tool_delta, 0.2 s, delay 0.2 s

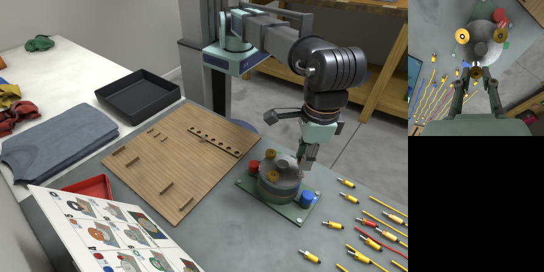R 209 432 374, 0 100 0, 11 0 99, 26. Camera 581, -4 68 74, 100 6 0

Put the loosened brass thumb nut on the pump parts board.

R585547481500500545492
